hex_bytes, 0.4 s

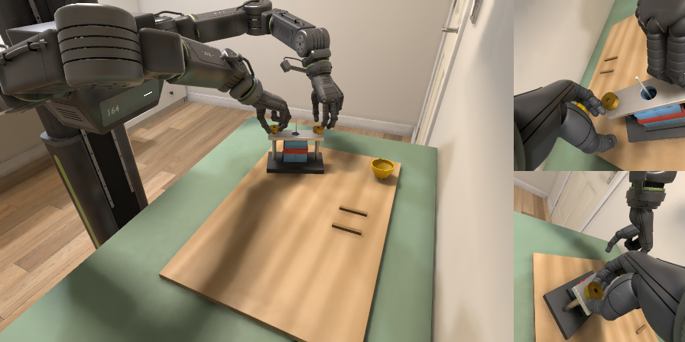R 30 357 712, 9 99 5, 94 -10 33, 18, tips 12 25 104, 19 56 105, 6 54 104, -9 36 47, -18 35 43. L 155 356 736, 0 100 0, -34 0 94, 33, tips 13 -14 104, 18 -56 104, 5 -63 105, -9 -34 56, -18 -33 50. Base. Camera 1261, -2 57 82, 100 4 0

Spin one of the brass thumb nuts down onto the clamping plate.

7FB7F87FC800800800F6A7FB8137F58008008008008008008008008008008008009B17F07FA80280D7FE7BE8008008007FD7AD7FF8008008008008008008008008008038017FD
